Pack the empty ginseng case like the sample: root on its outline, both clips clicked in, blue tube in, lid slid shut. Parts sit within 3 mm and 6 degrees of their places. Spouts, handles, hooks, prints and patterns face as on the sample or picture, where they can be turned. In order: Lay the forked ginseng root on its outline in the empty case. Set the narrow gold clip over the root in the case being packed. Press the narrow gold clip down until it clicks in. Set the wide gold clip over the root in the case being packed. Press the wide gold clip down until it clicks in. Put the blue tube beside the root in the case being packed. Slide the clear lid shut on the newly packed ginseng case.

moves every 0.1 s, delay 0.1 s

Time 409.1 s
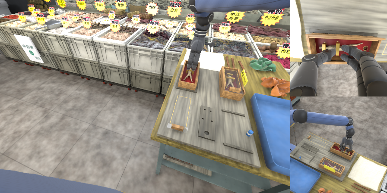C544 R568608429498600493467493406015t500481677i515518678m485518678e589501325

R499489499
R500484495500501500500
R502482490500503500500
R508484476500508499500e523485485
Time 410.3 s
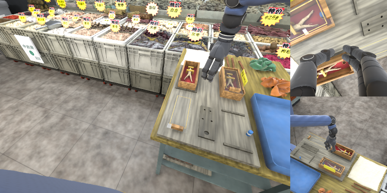C544 R583599389498600495426495433022t500477677i515521678m485521678e628485298

R516498449499518499500e534496465
R517500449499517499500e536502464
R517500449498517499500e534504464
R516499449498518499500e532504463
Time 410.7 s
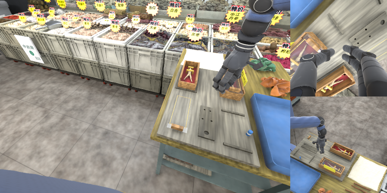C544 R593599364498600495409496458022t500477677i515521678m485521678e647482277

R516499450499518499500e531504461
R516500450499518499500e529506460
R516500450498518499500e522497458
R516500451498517499500e515489457
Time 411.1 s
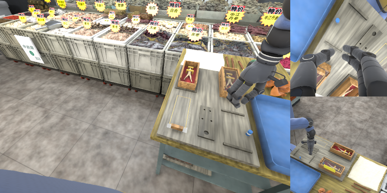C544 R600599345498600495402498481022t500477677i515521678m485521678e657482263

R515500454499516499500e516495459
R511505466499512500500e516505471
R506509480499507500500
R502507492499503500500
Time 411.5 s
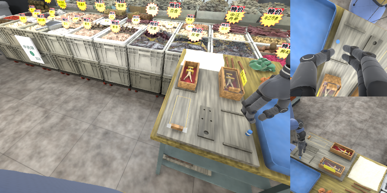C544 R606602328498600495400498503022t500477677i515521678m485521678e665482245

hold
hold
hold
hold
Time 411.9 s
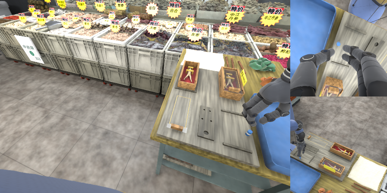C544 R607603327498600495400498504022t500477677i515521678m485521678e666482245

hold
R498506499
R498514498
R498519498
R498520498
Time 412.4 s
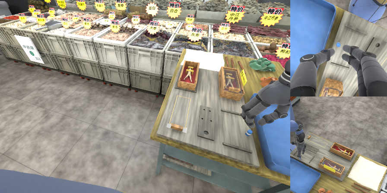C544 R607606327498600495400498504022t500477677i515521678m485521678e667484246

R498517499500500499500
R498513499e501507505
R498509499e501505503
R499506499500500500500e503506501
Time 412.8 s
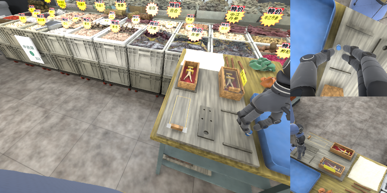C544 R606614326499600494400499504022t500477677i515521678m485521678e667488249

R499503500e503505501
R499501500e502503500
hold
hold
